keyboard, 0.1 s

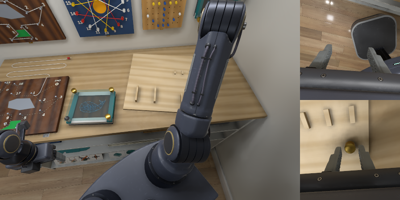R 277 647 548, -1 100 0, 100 1 -10, 34. L -361 568 88, 0 100 0, 96 0 27, 72. Base. Head -36 58. Camera 689, 0 85 53, 100 0 0

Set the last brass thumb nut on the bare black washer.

R> f2
